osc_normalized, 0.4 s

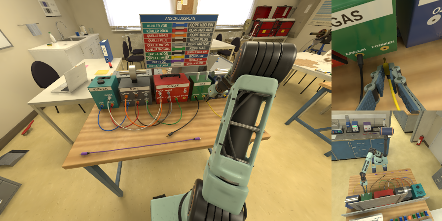R 638 -291 59, 56 0 -83, 0 -100 1, 14. Base. Head -9 41. Camera 3 123 547, 74 -11 -66, -15 -99 0

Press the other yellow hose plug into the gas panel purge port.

[0.087, -0.032, 0.005, 0.006, -0.021, -0.010, 1.00, 0.000, 0.000, 0.000, 0.000, 0.000]
